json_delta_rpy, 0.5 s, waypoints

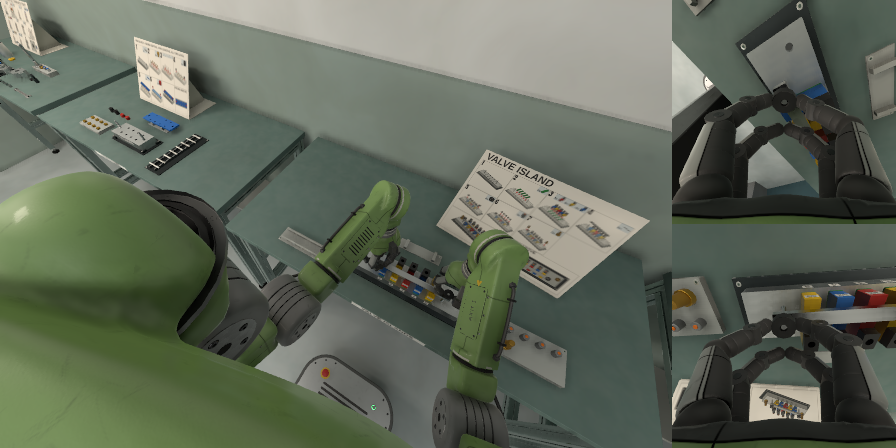R 471 -112 100, 10 0 -99, 3 100 1, 22, tips 18 -19 146, 18 19 147, -18 8 142, -18 -7 142. L 445 98 100, -5 -9 -99, 86 -50 0, 22, tips 18 19 146, 18 -19 146, -18 -7 142, -18 8 143. Base. Camera 94 37 773, 49 30 -82, 52 -86 0

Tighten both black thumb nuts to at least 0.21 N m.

{"right": {"position": {"x": -8.7, "y": -15.8, "z": -0.6}, "rotation": {"roll": -0.6, "pitch": -0.1, "yaw": -63.8}, "grip": 0.05, "thumb": {"thumb_x": 0.0, "thumb_y": 11.5, "thumb_z": -4.0}, "index": {"index_x": 2.0, "index_y": -19.9, "index_z": -7.1}, "middle": {"middle_x": 0.0, "middle_y": -5.4, "middle_z": -2.3}, "ring": {"ring_x": 0.0, "ring_y": 4.8, "ring_z": -2.3}}, "left": {"position": {"x": -8.0, "y": 15.7, "z": -1.0}, "rotation": {"roll": 0.0, "pitch": -0.2, "yaw": -59.7}, "grip": 0.06, "thumb": {"thumb_x": 0.0, "thumb_y": -12.0, "thumb_z": -4.0}, "index": {"index_x": 0.0, "index_y": 17.4, "index_z": -6.3}, "middle": {"middle_x": 0.0, "middle_y": 3.0, "middle_z": -1.0}, "ring": {"ring_x": 0.0, "ring_y": -3.0, "ring_z": -2.0}}, "base": {"forward": 0.1, "left": 0.0, "turn_left": 0.0}}
